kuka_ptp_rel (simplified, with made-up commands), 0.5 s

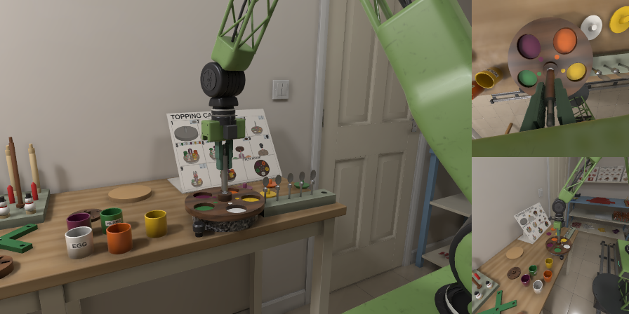R joints -16 25 123 0 32 -169, 649 170 140, 0 0 -100, 9 -100 0, 16. Torso joints 611. Base. Camera -107 529 376, 86 -45 -23, -46 -89 0

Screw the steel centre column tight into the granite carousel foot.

PTP_REL {A1 0.05, A2 0.28, A3 0.14, A4 0.15, A5 -0.46, A6 12.56}
GRIP(0.0)
